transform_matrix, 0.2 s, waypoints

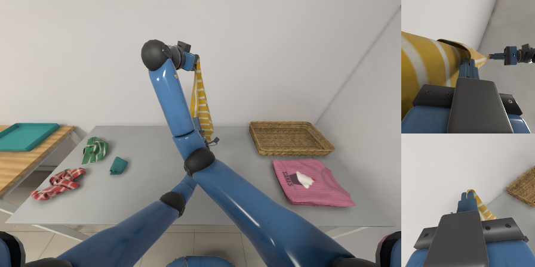R 705 27 1465, 89 -39 -23, -44 -87 -24, 2. L 702 25 1173, 52 23 82, -85 15 50, 2. Base. Head 0 42. Camera 114 0 1601, 74 0 -67, 0 -100 0
right matrix: 0.105 -0.438 0.893 0.705 -0.314 -0.867 -0.388 0.027 0.944 -0.239 -0.228 1.465; gripper: 0.002
left matrix: 0.003 -0.852 0.523 0.702 0.962 0.145 0.230 0.025 -0.272 0.503 0.821 1.173; gripper: 0.002
base: 0.000 0.000 0.000
head: 0.000 0.734

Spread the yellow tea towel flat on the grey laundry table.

right matrix: 0.104 -0.438 0.893 0.705 -0.314 -0.866 -0.389 0.027 0.944 -0.240 -0.227 1.465; gripper: 0.000
left matrix: 0.004 -0.852 0.523 0.702 0.962 0.145 0.230 0.025 -0.272 0.502 0.821 1.173; gripper: 0.000
head: 0.000 0.736
